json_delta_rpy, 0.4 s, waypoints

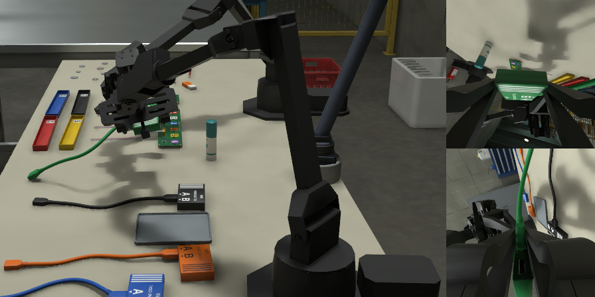R 415 32 133, -26 95 -17, -18 -22 -96, 10. L 370 60 142, -4 -81 -59, 97 10 -20, 55. Camera 191 1397 618, 1 -93 -37, -100 -2 1

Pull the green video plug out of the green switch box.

{"right": {"position": {"x": 1.3, "y": 0.6, "z": -0.5}, "rotation": {"roll": -0.2, "pitch": 0.2, "yaw": -0.4}, "grip": 0.00}, "left": {"position": {"x": 3.5, "y": 0.4, "z": -0.5}, "rotation": {"roll": 0.0, "pitch": 0.3, "yaw": 1.3}, "grip": 0.68}}
